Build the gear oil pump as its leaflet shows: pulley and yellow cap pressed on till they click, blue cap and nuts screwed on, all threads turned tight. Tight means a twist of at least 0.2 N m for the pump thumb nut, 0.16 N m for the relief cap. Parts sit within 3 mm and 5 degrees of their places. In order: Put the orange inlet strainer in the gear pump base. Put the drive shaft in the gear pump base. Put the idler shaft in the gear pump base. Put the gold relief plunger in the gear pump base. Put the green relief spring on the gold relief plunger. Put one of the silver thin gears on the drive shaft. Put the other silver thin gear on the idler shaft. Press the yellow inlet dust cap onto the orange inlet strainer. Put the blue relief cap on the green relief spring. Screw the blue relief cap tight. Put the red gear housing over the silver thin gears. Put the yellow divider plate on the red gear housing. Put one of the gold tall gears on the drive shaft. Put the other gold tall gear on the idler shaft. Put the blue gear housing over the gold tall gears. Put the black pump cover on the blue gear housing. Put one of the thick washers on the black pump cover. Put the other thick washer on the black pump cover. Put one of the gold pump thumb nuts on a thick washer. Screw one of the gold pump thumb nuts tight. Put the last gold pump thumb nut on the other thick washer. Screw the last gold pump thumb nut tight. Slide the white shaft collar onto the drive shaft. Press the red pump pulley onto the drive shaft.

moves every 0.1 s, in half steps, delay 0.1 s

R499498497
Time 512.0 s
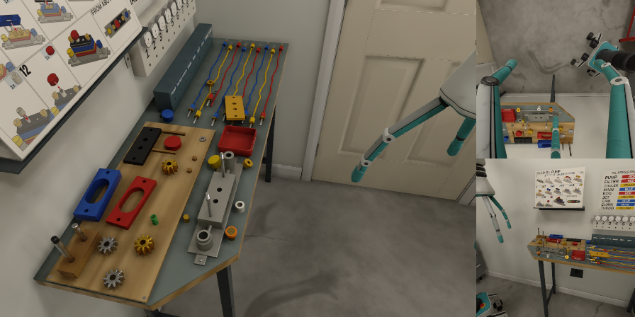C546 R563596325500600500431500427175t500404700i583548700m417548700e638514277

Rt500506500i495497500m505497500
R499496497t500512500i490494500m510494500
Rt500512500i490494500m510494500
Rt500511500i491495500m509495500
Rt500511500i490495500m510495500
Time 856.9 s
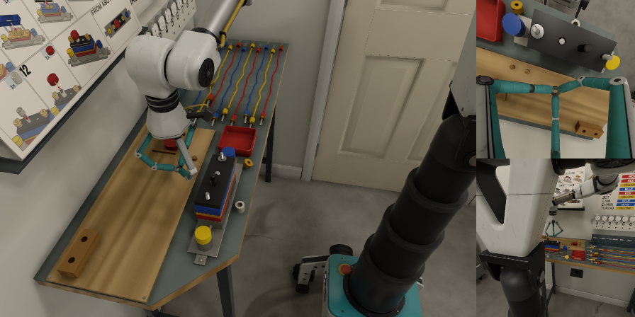C546 R464645377500600500455499411013t500489666i511506667m488507667e520547446

R554468434501530498500
R558482431501532498500e494496478
R557494433500532500500e493500476
R549508443500526500500
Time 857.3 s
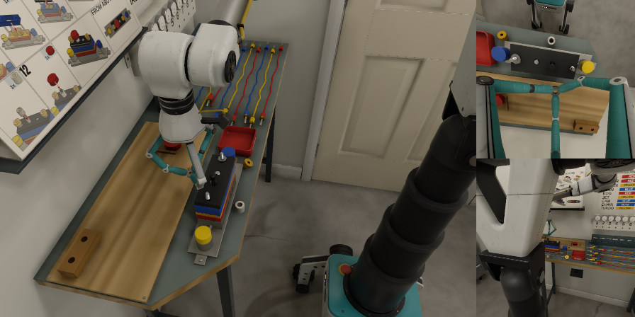C546 R474640366500600500440500420013t500489666i511506667m488507667e518545442

R537516457500518500500
R522516476498510499500
hold
hold
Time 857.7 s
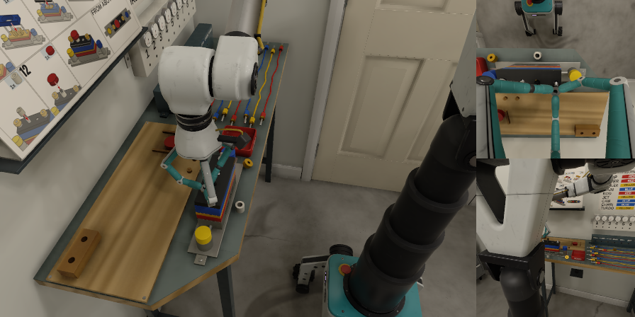C546 R480643359500600500432500427013t500489666i511506667m488507667e518547440

R501498498
hold
hold
hold
hold
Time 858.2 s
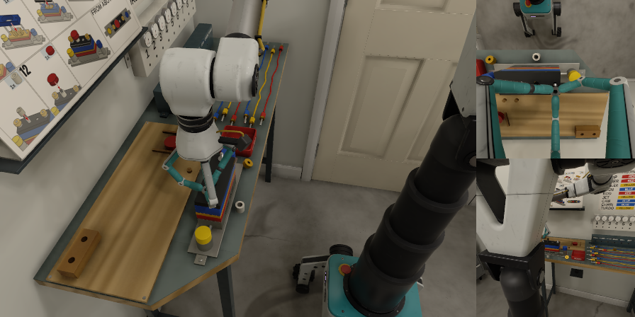C546 R480643359500600499432500427013t500489666i511506667m488507667e518547440

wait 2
R502502496502500501500
R504506497504500502500
R505510496
R504510497
R502512496
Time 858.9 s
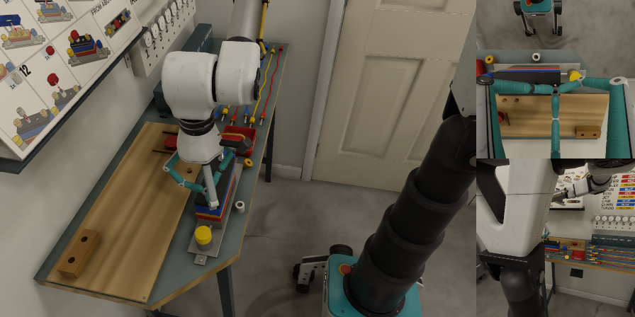C546 R480644359500600501432500427013t500489666i511506667m488507667e518548439

R501512498
R502512496
R502512496
R502512496
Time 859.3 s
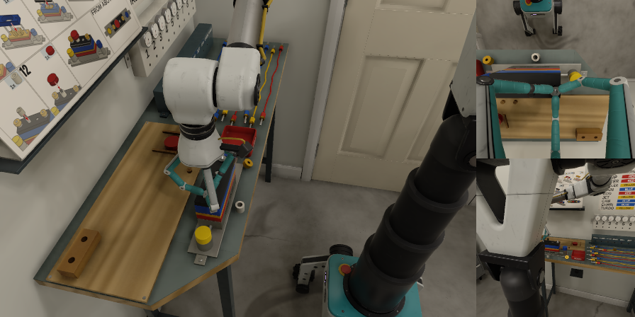C546 R480647359500600501432500427013t500489666i511506667m488507667e518549439

R501512498
R501512498
R503512499
R503510499
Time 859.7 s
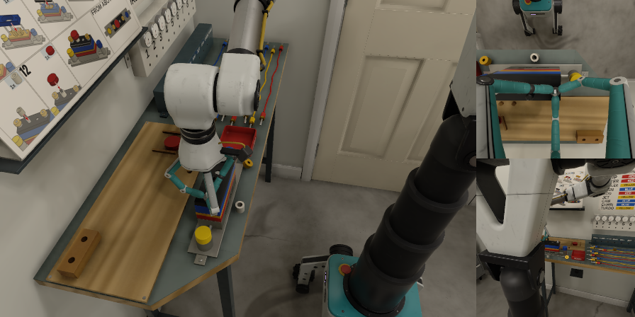C546 R480649359500600501432500427013t500489666i511506667m488507667e518551438

hold
hold
hold
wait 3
Rt500501499i497499498m502499499
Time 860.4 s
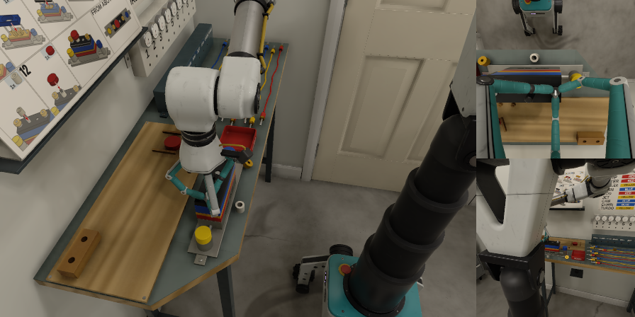C546 R480650359500600501432500427013t500489666i511506667m488507667e518552438

R502496496t500499500i499500500m501500500
Ri501500500m499501500
R502494496t500498500i502501500m498501500
R503482499t500497500i503502500m497501500
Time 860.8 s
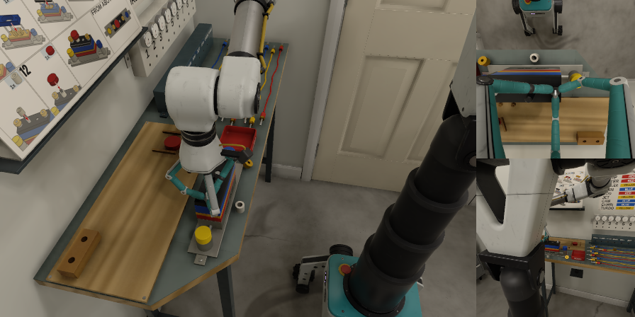C546 R480650359500600501432500427013t500488666i511506667m487507667e518551438

R502464501t500494501i505503500m496502500
R505438507e500460521
R509420512t500496501
R513418518
